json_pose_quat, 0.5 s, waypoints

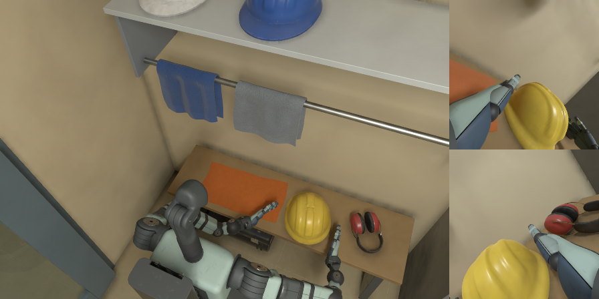R 488 -373 539, 49 87 -1, 87 -49 -6, 24, tips 46 87 62, 22 119 84, 4 129 85, -15 122 82. L 466 -151 546, 8 -100 -1, -100 -8 4, 25, tips 47 -87 62, 22 -120 81, 3 -128 86, -15 -122 82. Camera -287 -379 2149, 51 31 -80, 43 -90 -8
{"right": {"position": [0.488, -0.373, 0.539], "rotation": [0.372, -0.625, -0.340, -0.596], "gripper": 0.024, "thumb": [0.046, 0.087, 0.062], "index": [0.022, 0.119, 0.084], "middle": [0.004, 0.129, 0.085], "ring": [-0.015, 0.122, 0.082]}, "left": {"position": [0.466, -0.151, 0.546], "rotation": [0.488, 0.533, -0.470, 0.507], "gripper": 0.025, "thumb": [0.047, -0.087, 0.062], "index": [0.022, -0.120, 0.081], "middle": [0.003, -0.128, 0.086], "ring": [-0.015, -0.122, 0.082]}}

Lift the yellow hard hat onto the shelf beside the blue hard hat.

{"right": {"position": [0.523, -0.362, 0.521], "rotation": [0.380, -0.621, -0.348, -0.591], "gripper": 0.023, "thumb": [0.047, 0.087, 0.062], "index": [0.022, 0.119, 0.083], "ring": [-0.015, 0.121, 0.082]}, "left": {"position": [0.475, -0.174, 0.525], "rotation": [0.480, 0.541, -0.461, 0.514], "thumb": [0.046, -0.087, 0.062], "index": [0.023, -0.120, 0.082], "middle": [0.003, -0.129, 0.086]}}
